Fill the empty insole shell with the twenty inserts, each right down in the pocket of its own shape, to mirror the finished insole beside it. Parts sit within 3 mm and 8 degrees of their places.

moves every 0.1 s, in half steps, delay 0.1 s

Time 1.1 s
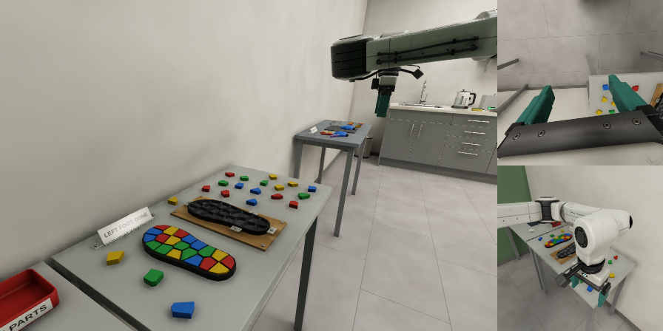C519 R620525478500600500462500407094e565482419

hold
B501500500
B504501500
B508502500
B513502500
B517503500
B520504500
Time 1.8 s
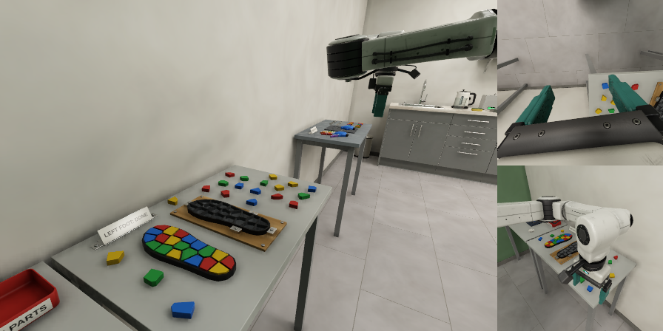C519 R617524479500600500462500407094e562482420

B523505500
B527505500
B530505500
R500500500 B533506500
B535506500
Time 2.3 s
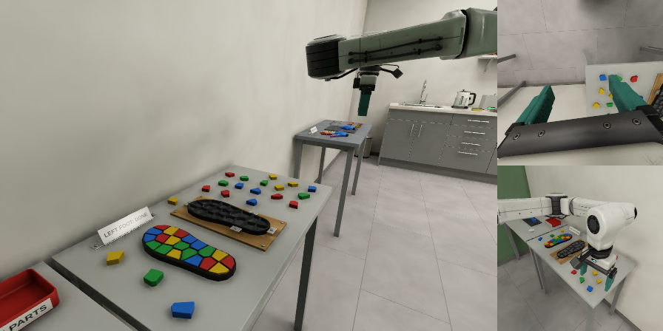C519 R603525481500600500462500407094e548482423

B536507500
B537507500
B539507500
B539507500
B539507500
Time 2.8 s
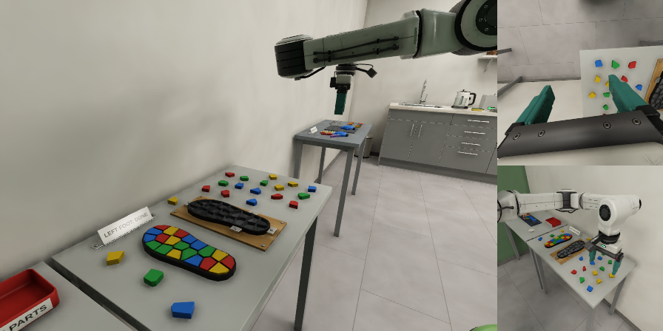C519 R583525485500600500462500407094e528482427

B539508501
B538507501
B536507500
B534506500
B532506500
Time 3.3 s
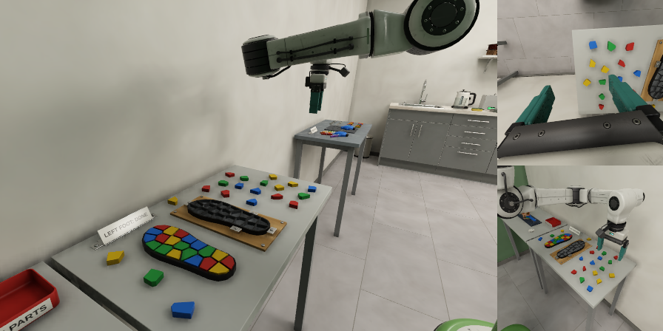C519 R562525490500600500463500407094e507482431

B530506500
B527505500
B523504500
B520504500
B516503500
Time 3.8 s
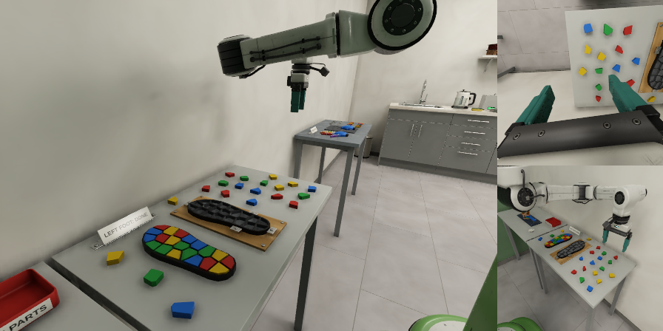C519 R547525493500600500463500407094e491482434

B512502500
B508501500
hold
hold
hold
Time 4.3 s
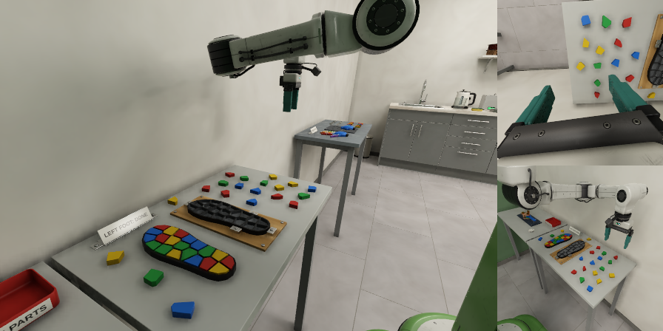C519 R541525494500600500463500407094e486482435

hold
hold
E512509
E538529
E566551
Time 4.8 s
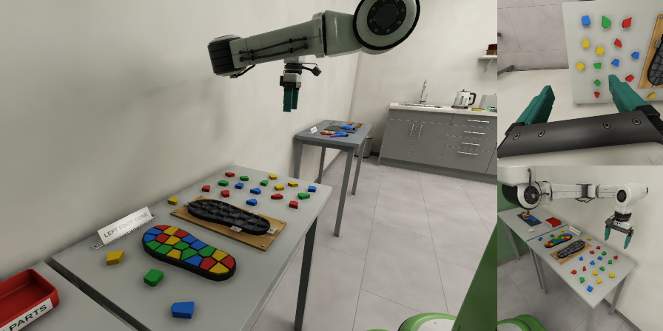C519 R541525494500600500463500407094e486482435

E582563
E575557
E549537
hold
hold
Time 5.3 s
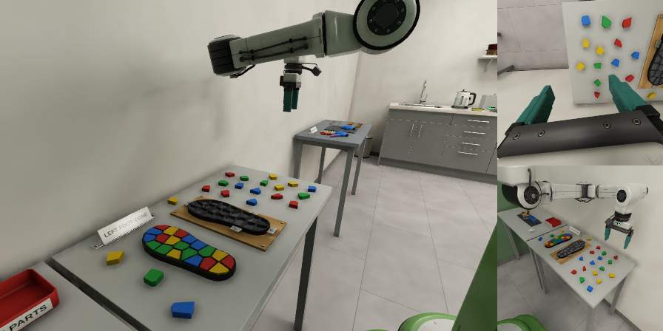C519 R541525494500600500463500407094e486482435

hold
hold
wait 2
R504530495500504500460e497494495
R509564488500510500460e496504489
R511594480500514500460e499532482
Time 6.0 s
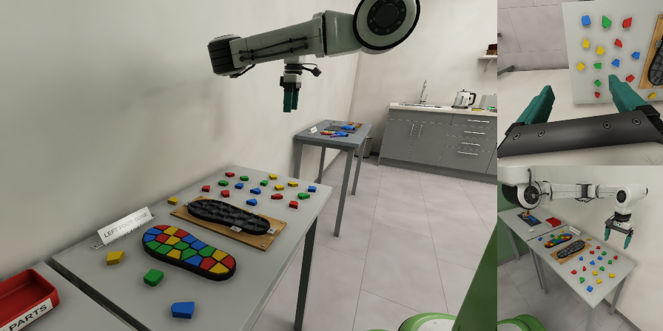C519 R542527494500600500462500408094e486482435

R512612477500516500460e504558479
R514622476500518500460e506562478
R516624475500520500467e508562477
R516622475500520500500e515576473
R516622475500518500500e519576473
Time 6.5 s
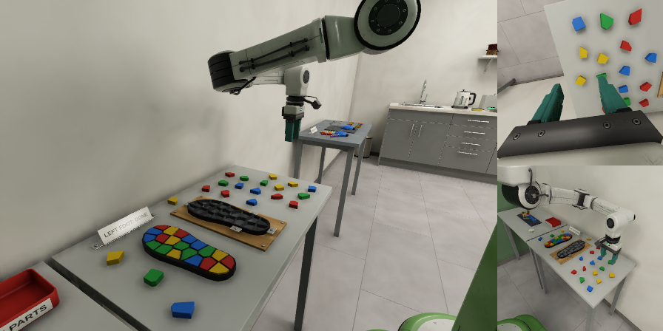C519 R545556488500600500448500415057e487494430

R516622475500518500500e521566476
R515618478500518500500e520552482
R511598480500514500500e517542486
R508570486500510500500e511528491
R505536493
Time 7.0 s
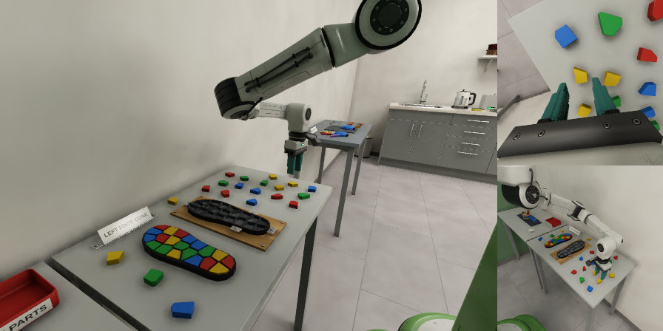C519 R549586482500600500435500424042e492511424

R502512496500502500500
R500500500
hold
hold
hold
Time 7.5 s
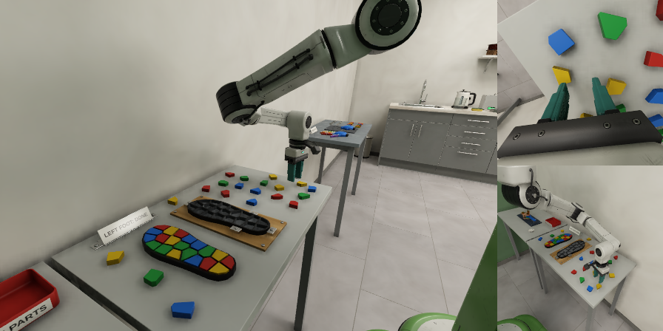C519 R549591481500600500433500425042e493513424

hold
R523496503502496499500
R542496506502494499500
R551502508500492500500
R545510506500492500500
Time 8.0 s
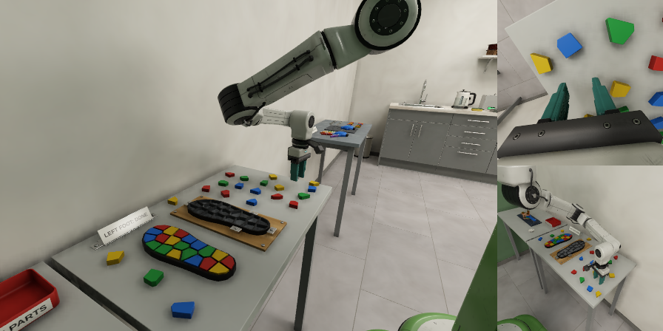C519 R553591482500600500435501424042e494514426

R528518505
R510522501
R500522500e504504502
R500520500501500502460
R500512500
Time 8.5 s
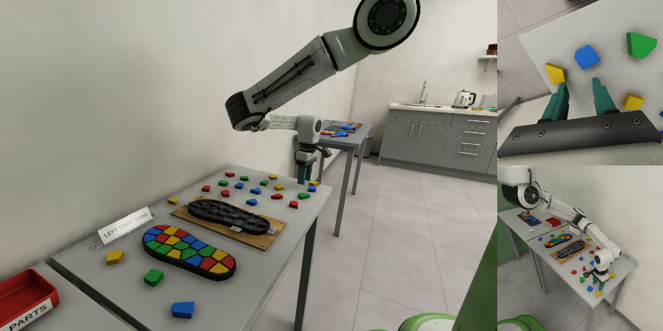C519 R559595483500600500438500422042e499518429

hold
hold
R499508498498500501500
R498508497
hold
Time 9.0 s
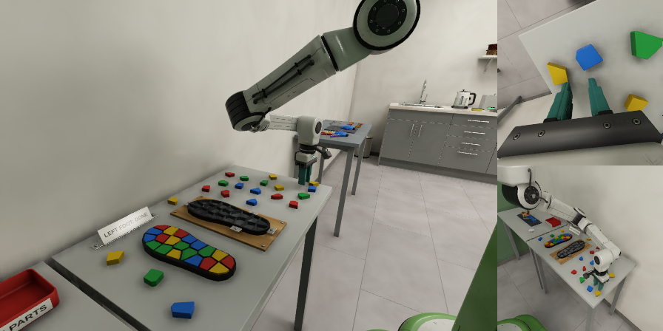C519 R560596483501600502438502422026e499519429

hold
hold
hold
R500494500
R500474500
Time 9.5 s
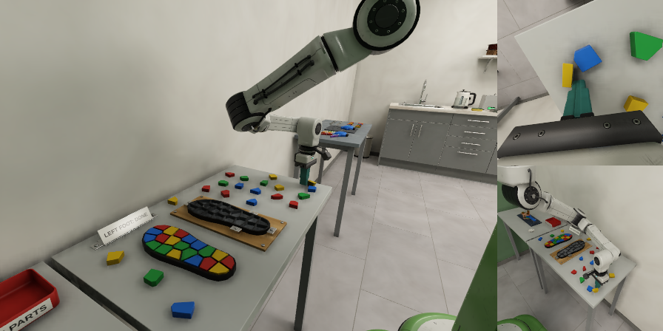C519 R559597483500600501438500422000e499519429

R496456498
R477452481
R456458459e459466452
R432470438e448460421
R417482423e448460398
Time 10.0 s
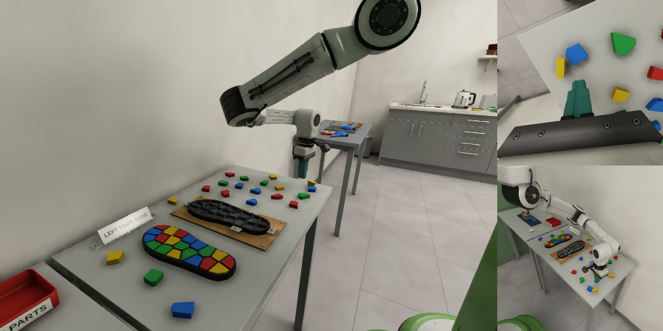C519 R555588478500600501438500422000e494514424

R410490416e453458386
R410492416500498500500e461452384
R409494418e472450382
R409496418e482448384
R408500417e491446388
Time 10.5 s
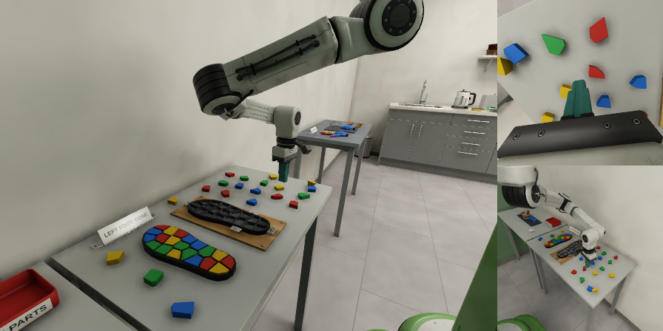C519 R532585458500600501439501421000e482502395

R408502417e498444393
R408506417e507448397
R409508418e514452404
R409508418500498500500e518454416
R413510421
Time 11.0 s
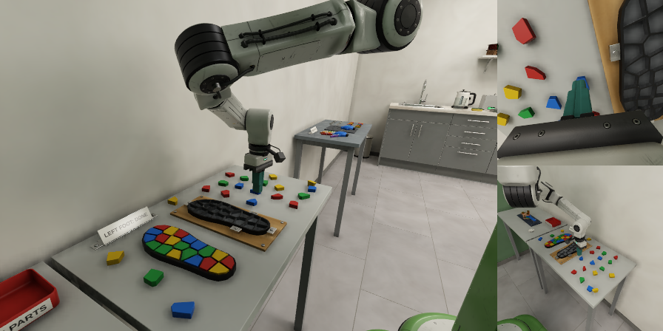C519 R508586436500600501438501421000e483488367

R429514432
R449516451
R472512475
hold
hold
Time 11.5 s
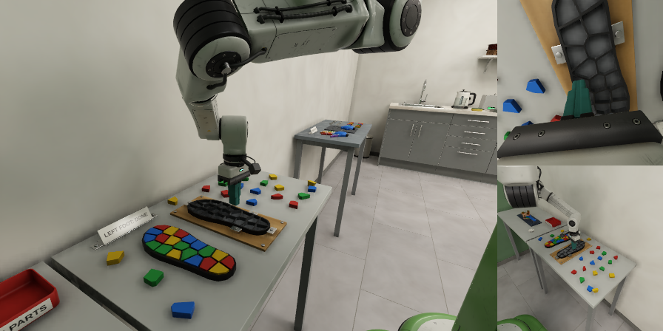C519 R492589421500600501439501421000e487483353

hold
hold
hold
R501498502
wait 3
R500480500
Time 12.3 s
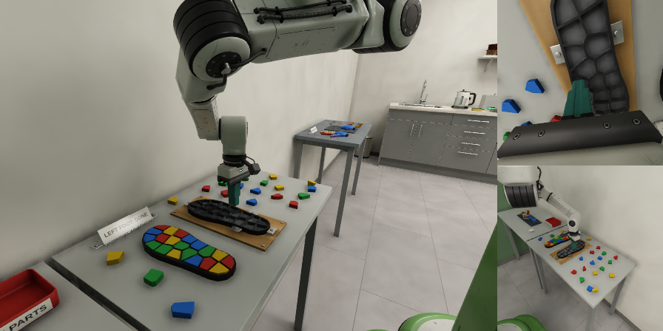C519 R492589421500600501439501421000e487483353

R504464502498500501540
R525466520498500501540e488482516
R550478543500500500540e482502538
R575486563500500500540e477522557
R594488575499500498540e475538577
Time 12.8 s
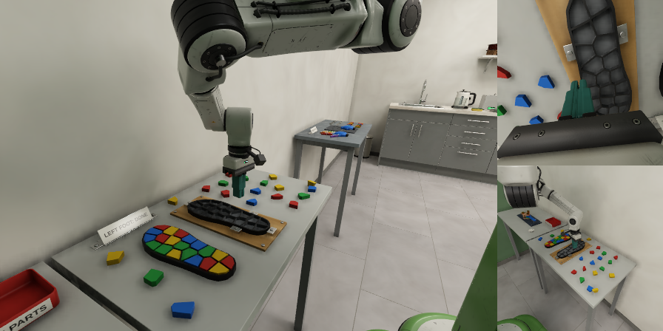C519 R497583425499600500439500421007e485480357

R601490583499500498540e478550594
R601490583500500500535e484554604
R602494585e491558613
R603498584e501562622
R602500582e510560626
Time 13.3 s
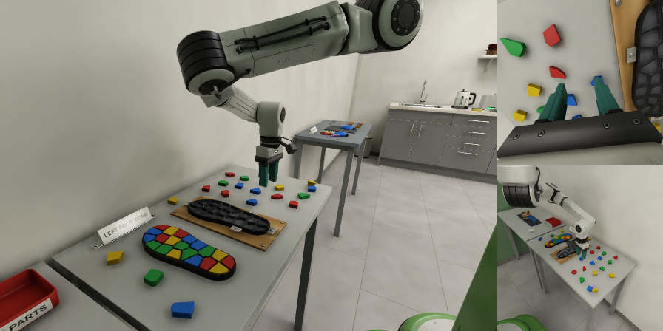C519 R522581446500600500439500420052e480492381

R601500583e523558628
R601504583e534556628
R601506583e545552626
R602508582e555548623
R597506580e561540615
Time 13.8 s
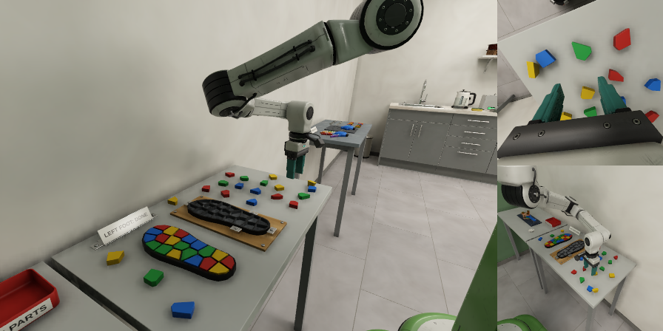C519 R548581468500600500439500420060e487507415

R581504564e555528593
R557500548
R531498526
hold
hold
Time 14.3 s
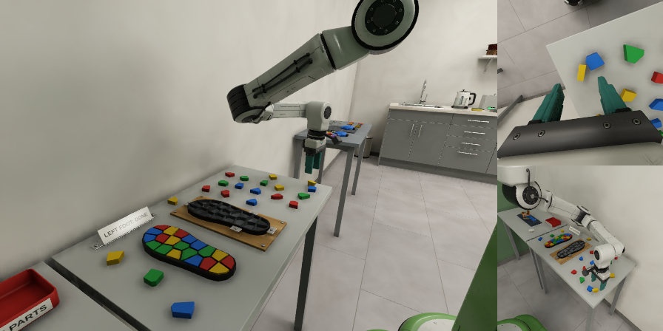C519 R567582483500600500439500421060e499514436

hold
hold
hold
R497500499
hold
hold
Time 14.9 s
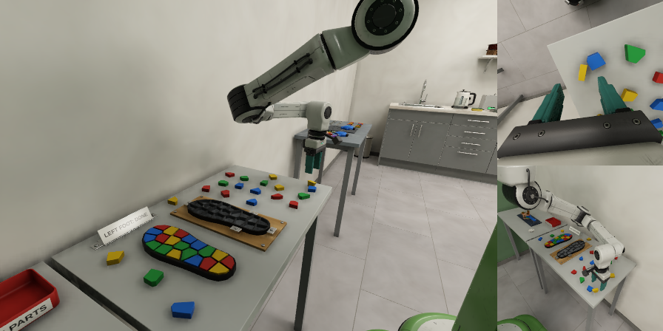C519 R567582483500600500439500421060e499514436

hold
R499502498490484490492
R497504495481464479500
R495508491474446467500
R494508490473436458500e503550420
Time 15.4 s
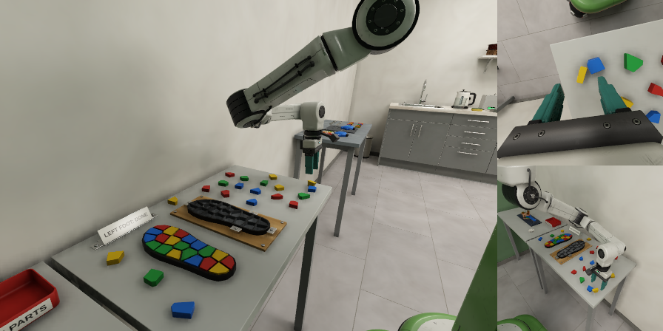C519 R566583482511599492453498412060e499517432

R492506491477432448500e507556399
R492502491483430445500
R493502492490430446500
R493500492497430446500
R492500491502430460500e560556367
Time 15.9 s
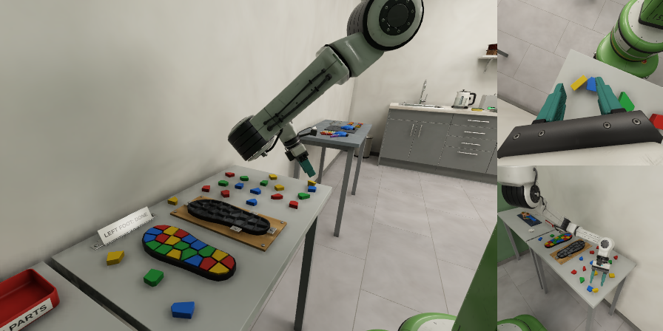C519 R564584480559581499511490401052e503533405

R492504491504434475500e558538379
R493514492503446489500
R495522496501460497500
R498518497500478500500
hold
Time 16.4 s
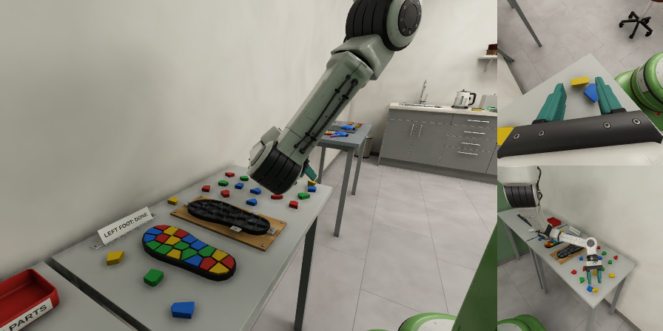C519 R563587478564570532555488417052e517542378

hold
hold
R513514506
R526528513
R529530514
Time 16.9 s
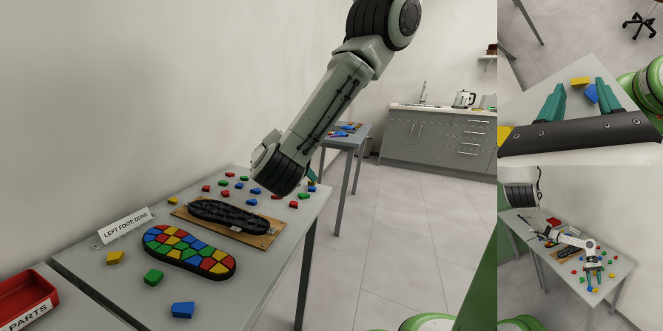C519 R564590479564570533556488418052e518543377

R519520510501500502460
R508510507500498500460
R501502502500498500460
hold
R500500500500500500460
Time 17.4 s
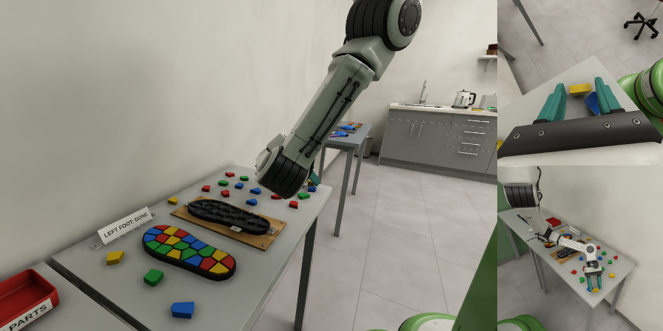C519 R567593480563570533556488418046e521545379

R502500499500502500460
hold
R500500500
R500496500
R500474500
R498454501498500504500
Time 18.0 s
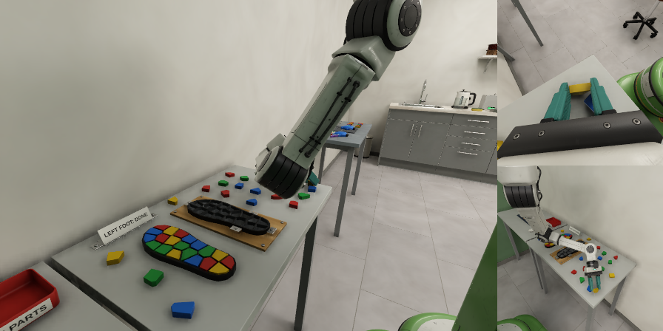C519 R568593480564570533556488418036e521545379

R493462500490504515500
R486484499482508529500
R476496498475514544500
R470498496471516558500
R467500498470518564500e446454623
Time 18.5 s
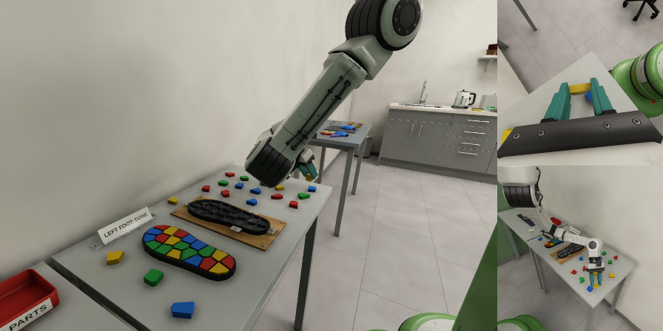C519 R564587480550584521553489416036e513541388

R467502498471518565500e460452631
R467508498472518567500e479454632
R467512498473516566500e499460627
R467518498476516567500e517464622
R468520497478518566500e530472612
